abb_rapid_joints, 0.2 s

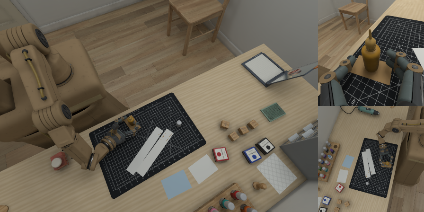R joints 95 101 56 22 98 -101, 218 -230 35, 82 43 -38, 47 -88 2, 54, tips 0 -35 122, 10 33 123, -10 33 123. Torso joints 496. Camera 227 -491 698, 20 37 -91, 88 -48 -1
MoveAbsJ [94.7,100.9,56.0,22.4,97.5,-101.2], vmax, fine, tool0;
g_MoveTo 53.6;
Set_thumb [0.0,-34.6,122.1];
Set_index [9.7,33.4,123.2];
Set_middle [-9.7,33.3,123.1];
Set_torso [496.2];

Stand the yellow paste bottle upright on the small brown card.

MoveAbsJ [95.0,100.8,55.8,22.0,97.9,-101.1], vmax, fine, tool0;
g_MoveTo 55.9;
Set_thumb [0.0,-35.8,122.1];
Set_index [9.7,35.1,123.1];
Set_middle [-9.7,34.9,123.0];
